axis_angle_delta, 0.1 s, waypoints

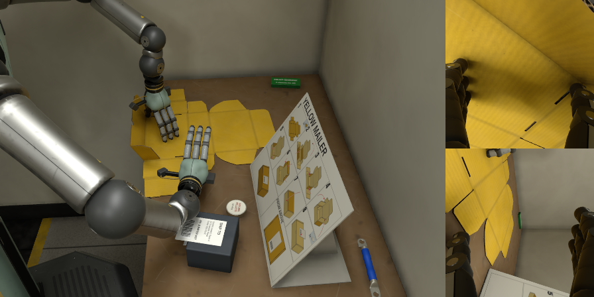R 535 -136 100, 53 84 -14, 7 12 99, 126, tips 0 -76 145, 23 74 146, 0 74 147, -23 74 147. L 495 145 21, -1 2 -100, -22 98 2, 126, tips 0 75 145, 23 -71 148, 0 -73 147, -23 -73 147. Base. Camera 209 -1027 942, 31 69 -66, 91 -42 -2

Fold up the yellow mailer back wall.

right position: 0.0 -0.1 0.0; thumb: 0.0 0.0 0.0; index: 0.0 -0.1 0.0; middle: 0.0 -0.1 0.0; ring: 0.0 0.0 0.0
left position: -0.3 0.0 -0.5; rotation: -0.47 -0.86 0.19 6.4; thumb: 0.0 -0.1 0.0; index: 0.0 -0.4 -0.2; middle: 0.0 0.1 0.1; ring: 0.0 0.3 0.1
base: 0.0 0.0 0.0
